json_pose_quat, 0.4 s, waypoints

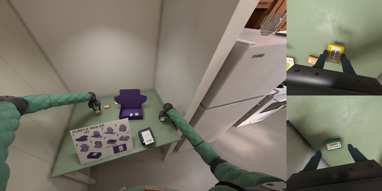R 729 -272 59, 17 -1 -99, 5 100 0, 85. L 872 446 85, 3 0 -100, -20 98 -1, 44. Base. Head -5 41. Camera 149 -3 914, 74 -6 -67, -8 -100 0
{"right": {"position": [0.729, -0.272, 0.059], "rotation": [0.086, 0.025, 0.996, -0.002], "gripper": 0.085}, "left": {"position": [0.872, 0.446, 0.085], "rotation": [0.015, -0.102, 0.995, -0.001], "gripper": 0.044}, "base": [0.000, 0.000, 0.000], "head": [-0.079, 0.720]}

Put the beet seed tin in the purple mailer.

{"right": {"position": [0.735, -0.275, 0.020], "rotation": [0.086, 0.019, 0.996, -0.001]}, "left": {"position": [0.855, 0.350, 0.107], "rotation": [0.005, -0.061, 0.998, 0.001], "gripper": 0.034}, "base": [0.000, 0.000, 0.001]}
